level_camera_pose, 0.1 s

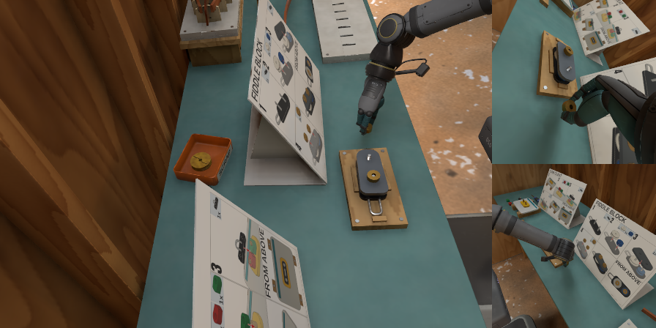R 207 668 658, -1 100 0, -63 0 -78, 11, tips 13 22 104, 13 56 105, 5 36 54. Base. Camera 724, -9 76 65, 99 12 0
R552667415499600500437500422011t500500500i500500500m500500500 B500500500

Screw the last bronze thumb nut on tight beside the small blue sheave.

R550659406500600500491500400000t501512497i501488497m500501499
